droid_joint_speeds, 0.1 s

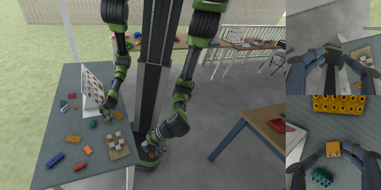R joints -3 -28 100 -34 -94 -55, 219 -275 25, 0 0 -100, 46 89 0, 42, tips 0 -30 146, 12 29 146, -12 29 147. L joints -5 3 106 39 -95 114, 485 115 222, 0 0 -100, 18 -98 0, 37, tips 0 28 145, 12 -27 147, -12 -27 147. Torso joints 737. Base. Camera 844 95 879, -75 -13 -65, -23 97 8

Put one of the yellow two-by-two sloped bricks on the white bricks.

[0.00, 0.00, 0.00, 0.00, 0.00, 0.00, 0.74, 0.000, 0.016, 0.000, 0.000, -0.017, 0.000, 0.000, -0.018, 0.000, 0.00, 0.00, 0.00, 0.00, 0.00, 0.00, 0.70, 0.000, 0.000, 0.000, 0.000, 0.000, 0.000, 0.000, 0.000, 0.000, 0.000, 0.000, 0.000, 0.00]
